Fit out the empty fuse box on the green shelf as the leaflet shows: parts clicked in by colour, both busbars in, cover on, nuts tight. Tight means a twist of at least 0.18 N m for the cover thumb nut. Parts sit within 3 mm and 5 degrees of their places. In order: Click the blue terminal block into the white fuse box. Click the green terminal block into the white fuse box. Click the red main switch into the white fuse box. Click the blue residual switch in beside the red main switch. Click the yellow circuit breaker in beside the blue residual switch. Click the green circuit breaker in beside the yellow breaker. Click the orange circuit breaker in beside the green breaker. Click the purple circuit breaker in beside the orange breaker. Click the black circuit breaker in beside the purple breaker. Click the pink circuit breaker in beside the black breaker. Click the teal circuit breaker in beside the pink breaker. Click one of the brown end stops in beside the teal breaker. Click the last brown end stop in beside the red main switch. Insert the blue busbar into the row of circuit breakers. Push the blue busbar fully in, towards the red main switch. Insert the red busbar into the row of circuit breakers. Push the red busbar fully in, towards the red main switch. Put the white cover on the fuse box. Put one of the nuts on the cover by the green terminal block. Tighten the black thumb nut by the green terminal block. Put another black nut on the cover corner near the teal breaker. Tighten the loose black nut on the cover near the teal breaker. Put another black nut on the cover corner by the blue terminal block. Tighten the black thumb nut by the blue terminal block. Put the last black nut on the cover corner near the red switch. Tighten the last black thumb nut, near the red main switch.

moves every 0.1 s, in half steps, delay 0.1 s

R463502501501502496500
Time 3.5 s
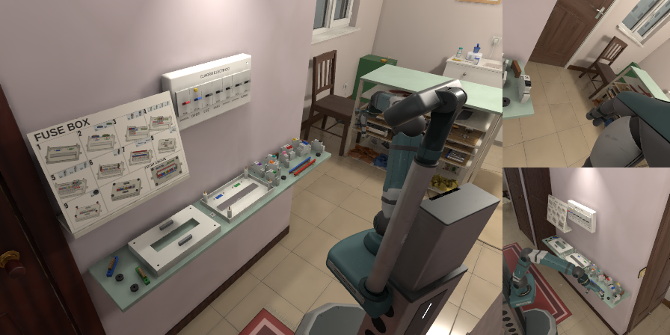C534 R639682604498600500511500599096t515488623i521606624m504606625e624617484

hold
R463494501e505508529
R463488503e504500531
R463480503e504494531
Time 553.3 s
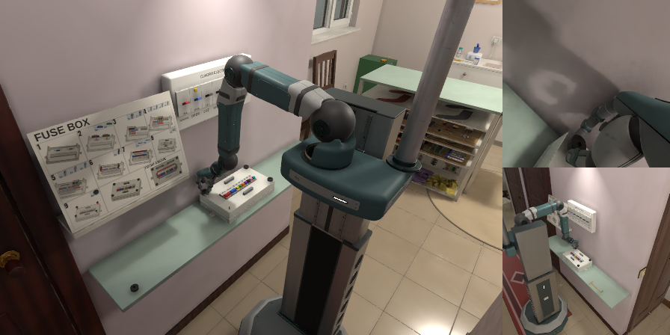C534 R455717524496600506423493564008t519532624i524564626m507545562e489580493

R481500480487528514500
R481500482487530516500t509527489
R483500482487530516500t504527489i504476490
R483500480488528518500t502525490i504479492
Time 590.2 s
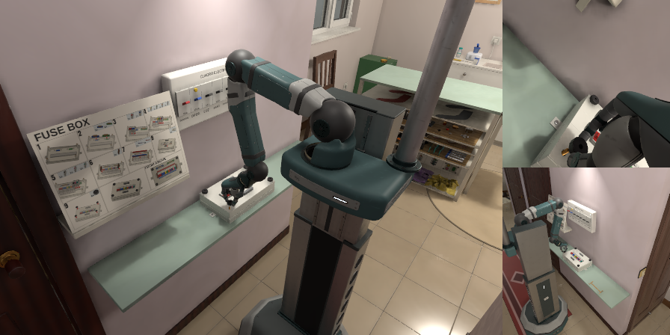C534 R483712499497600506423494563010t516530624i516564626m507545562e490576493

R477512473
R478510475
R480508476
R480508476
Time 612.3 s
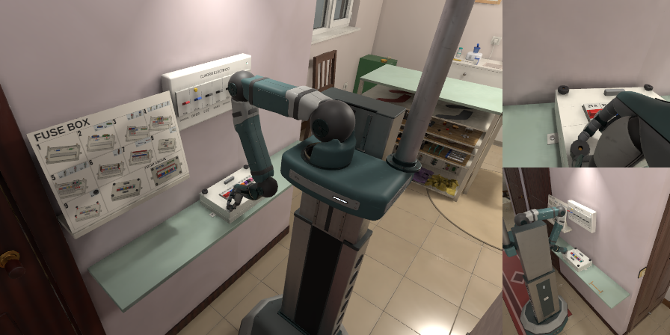C534 R483717499449586491480498598009t509530623i517563626m507545562e491594497

Rt500495500i499504500
Rt504491500i500509499m500499505
Rt505494501m500499506
Ri500504500m500500506
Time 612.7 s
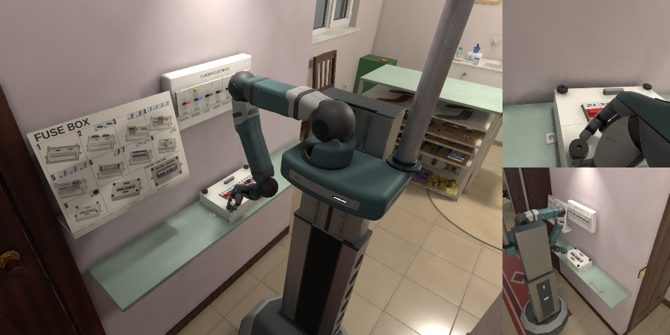C534 R484717499449586491481498598017t510524623i515568626m507545564e492594498

Rm500500506
Rt502500500m500500505
R478502477503498496500m500499504
R474500479508482479500
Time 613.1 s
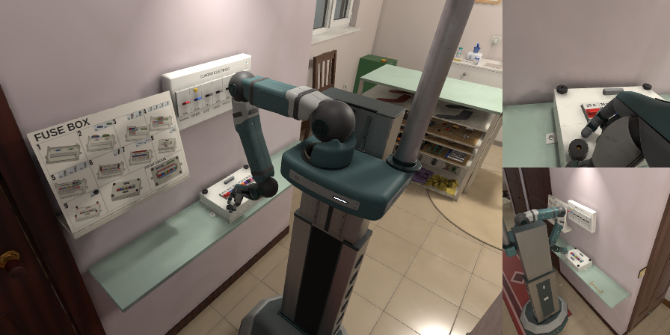C534 R484717499449586491481498598023t514521624i515572626m507544572e492594498

R472498478514462460500
R470498478519452455500
R470498476520450459500
R470500474521452463500
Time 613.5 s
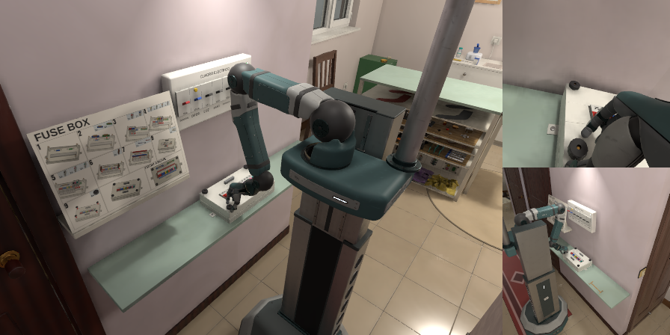C534 R483717499471595490458497591022t515521624i515572626m507543574e491586496

R470500474523452468500
R473500472526452472500
R473502470527450475500
R475502469529450477500
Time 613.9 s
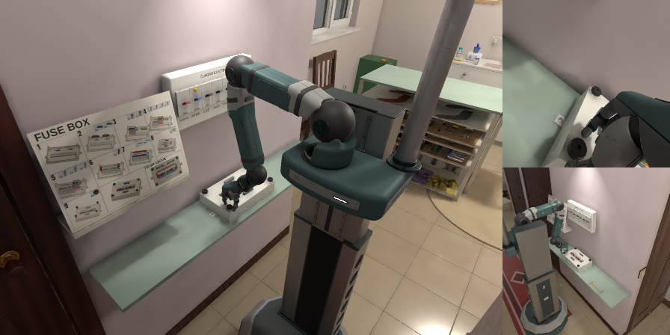C534 R483717499496600500427497569022t515521624i515572626m507543574e489580494

R475502469532450480500
R478504467536452483500
R480504468536454484500
R479504470524472490500
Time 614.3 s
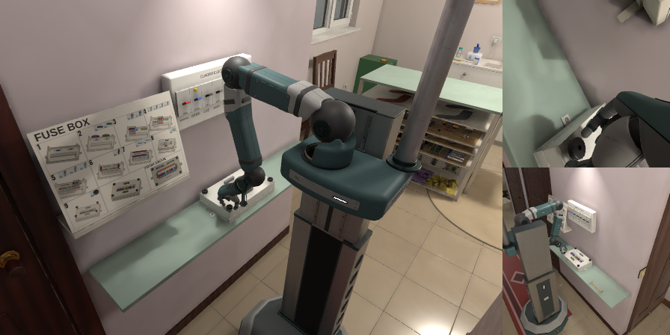C534 R482717499507597524407497537022t515521624i515572626m507543574e487581491

hold
hold
hold
Rt500504500i500494500
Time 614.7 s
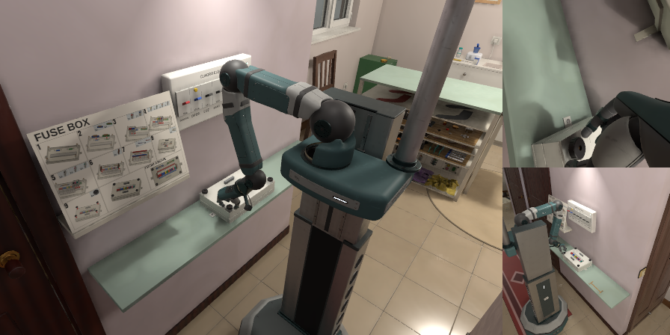C534 R482717498506594534403498524022t515521624i515572626m507543574e485583490

hold
Rt500504500i500494500
Rt500504500i500494500
Ri500494500
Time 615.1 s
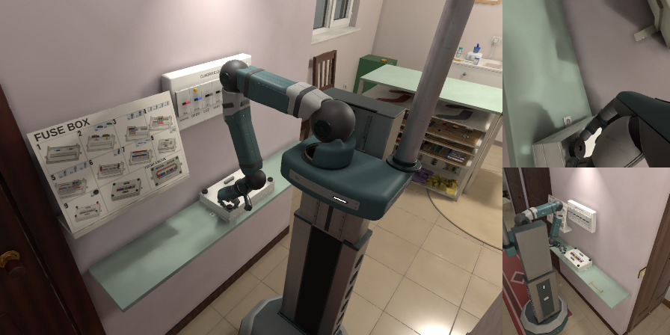C534 R482717498506594534403498524015t515525624i515566626m507543574e485583490

Rt500504500i500494500
Rt500504500i500499499
Rt500504499i501493498
Rt501515496i503482494m500500498
Rt502524491i505473489m500500497
Rt502527490i505471487m500500497
Rt503527490m500500497
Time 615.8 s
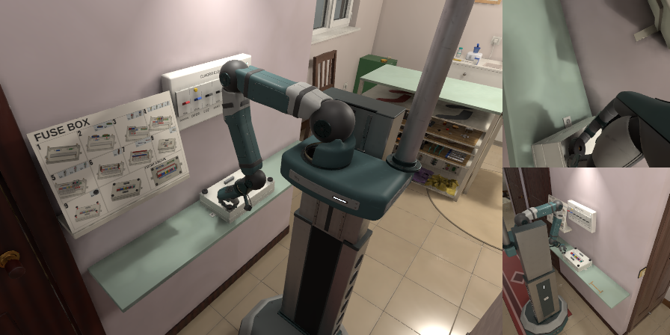C534 R482717498506594534403498524008t515529624i515561625m507543571e485583490

R482500476500502498500m500500497
R482500476494510501500m500500497
R482500478487520504500i504471487m500500497
R481500480480528506500
R481500480478532506500m500500497
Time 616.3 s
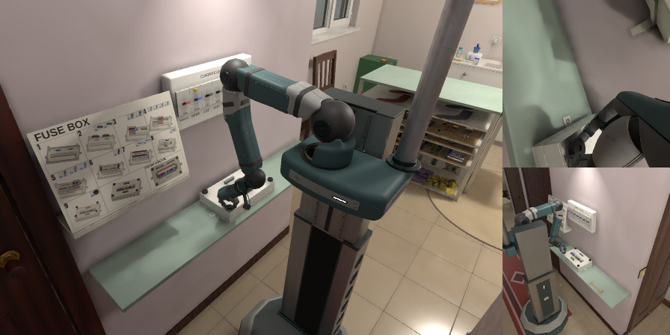C534 R482717499507596529405498530008t515529624i517561626m507544567e486582490

R483500480480532508500
R483500482482532509500t507527490m500500497
R485500483482532511500
R485500483484534511500
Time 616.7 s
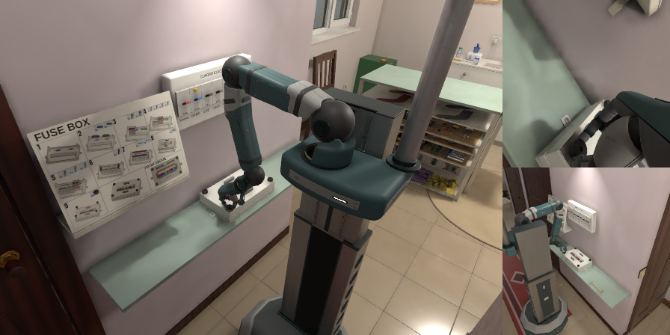C534 R482717498504599512414498551008t511529624i516561626m507544564e488580491

R487502483484534511500t511528490m500502499
R487502483485534513500
R489502484485534513500t515528490i504472488
R489502482485534515500
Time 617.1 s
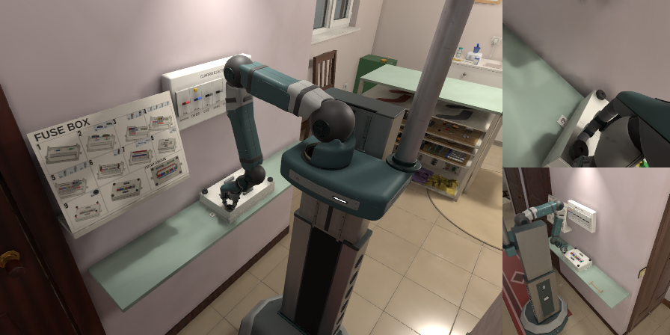C534 R482717499496600499428497569009t507529623i517560626m507545563e489581493

R489502482487534516500
R486502479488534518500t516527490i505473488
R486504477488534518500
R486504477488532520500t518527490
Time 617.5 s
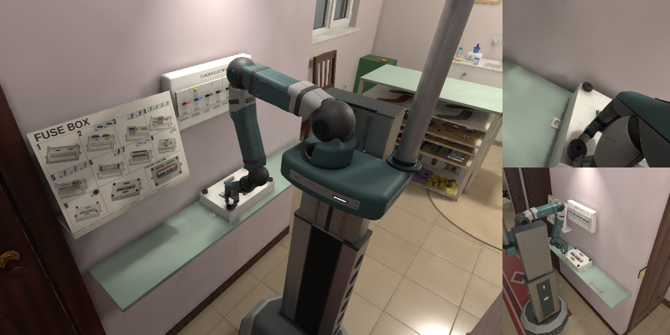C534 R483717499482598491446498584007t507530623i516560626m507545562e491583495

R486504477490534522500
R486504477491534527500t520525490
R486506477490534529500
R486506477492532529500t523524490i504472487
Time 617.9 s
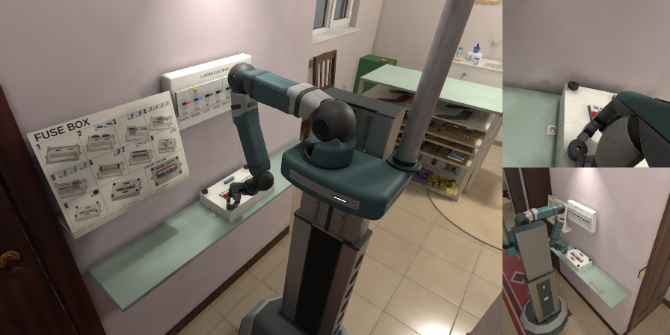C534 R483717499463592489467498594005t505533622i517561626m507545562e491588497

R484506477496520520500
hold
hold
Rt517526490i505472488
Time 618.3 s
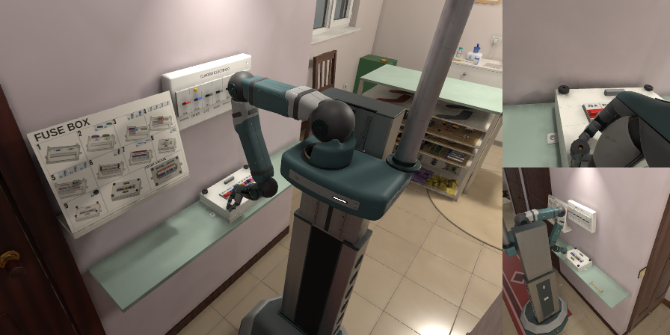C534 R483717499449586491480498598008t512531623i515563626m507545562e491594497

R481504480t512520494i504478492
Rt504507499i500492498
Rt499499500i499501500
Rt499497500i498503500
Rt501495499i499505499
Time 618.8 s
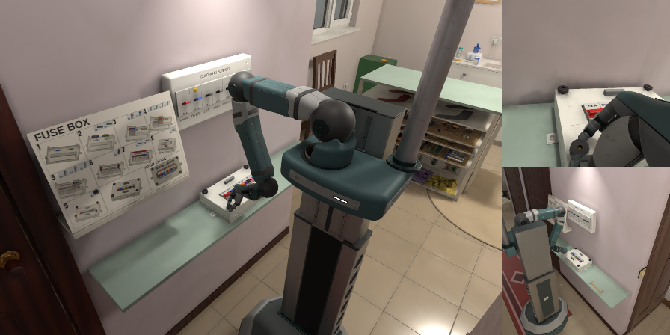C534 R483717499449586492480498598010t512529624i516564627m507545562e492594497

Rt502489500i499511498m500499505
Rt503492501i500509499m500498507
Rt502497501i500504500m499500506
Rm499500506
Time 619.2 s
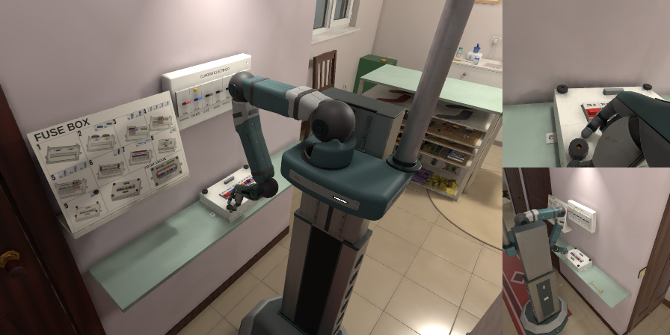C534 R484717499449586492480498598024t513520624i515573625m507544567e492594498

Rt501502500i500498500m500500505
R478500477501498496500m500499504
R474500479506482479500
R471498480514462460500
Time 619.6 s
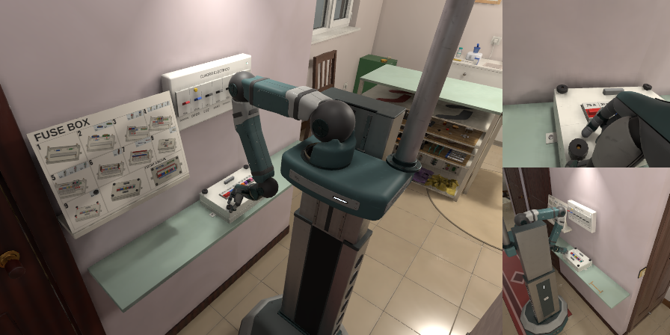C534 R484717499450586491480498598022t515521624i515573625m506544573e492594498

R470498478519452455500
R470498476520450459500
R470500474521452465500
R470500474523452468500
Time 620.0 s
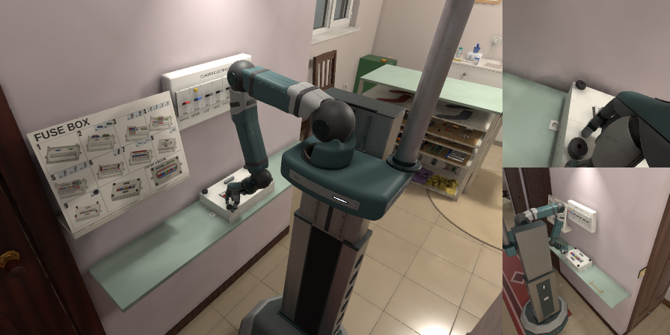C534 R483717499479597491449497586022t515521624i515573625m506543574e491584496

R473500472526450472500
R473500470527450475500
R475502469529452477500
R475502469532452480500
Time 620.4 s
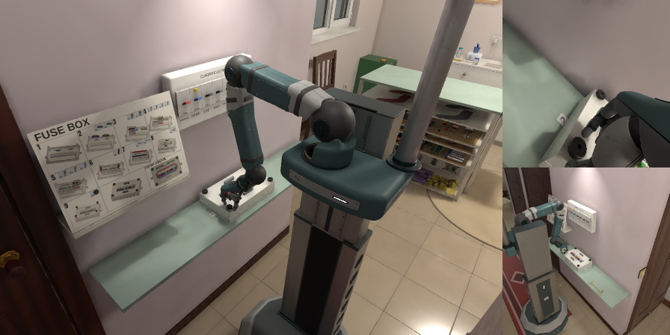C534 R483717499501600505421498561022t515521624i515573625m506543574e489580493

R478504467536450483500
R480504468536454484500
R479504470524472490500
hold
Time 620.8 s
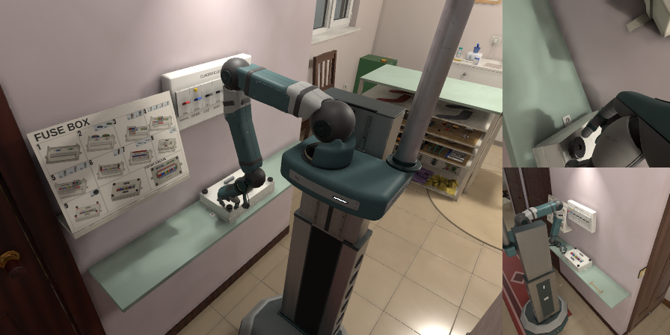C534 R483717499507595530404498529022t515521624i515573625m506543574e486582490

hold
hold
Rt500504500i500495500
hold
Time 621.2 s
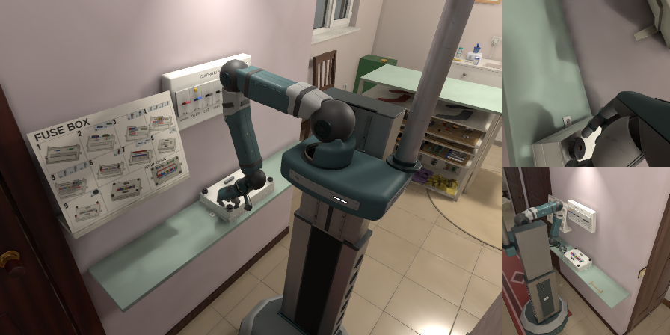C534 R482717498506594534403498524021t515521624i515573625m506543574e486583490

Ri500495500
Rt500503500i500495500
Rt500503500i500495500
Rt500503500i500495500
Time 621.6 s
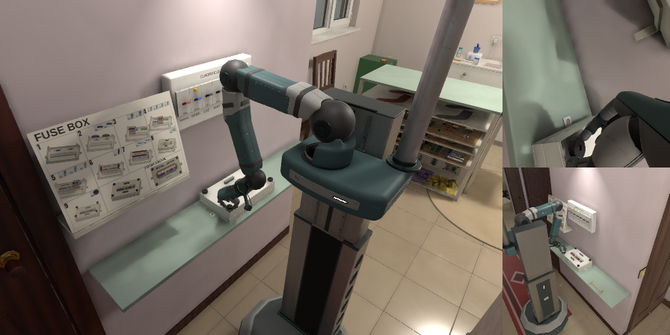C534 R482717498506594534403498524014t515526624i515566626m506543574e486583490

Rt500503500i500494500
Rt500499500i500496500
Rt501509498i502490497m500500499
Rt502520494i504480492m500500497
R483502474t503528490i505473488
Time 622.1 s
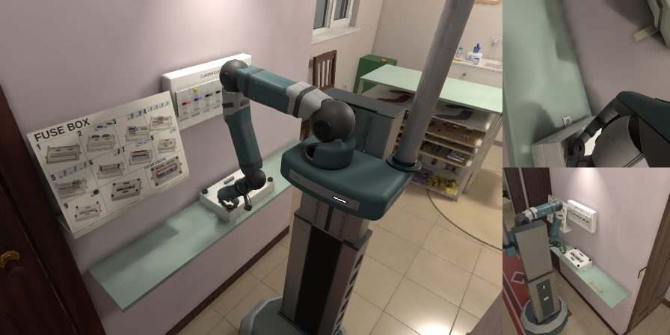C534 R482717498506594534403498524010t515528624i516562626m506543573e486583490

Rm500500497
R483502474500502498500t502528490i504473488m500500497
R482502476494510501500t503527490m500500497
R482500478487520504500m500500497
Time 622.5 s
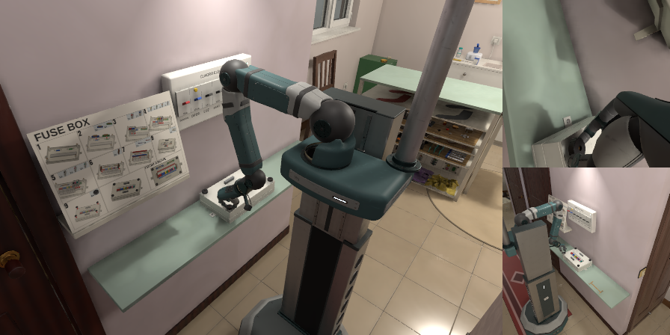C534 R482717498507594533403498525008t515529624i516561625m506544569e486583490

R481500480480528506500
R481500480480532506500t504527490m500500497
R481502480480532508500
R483502480482532509500m500500497
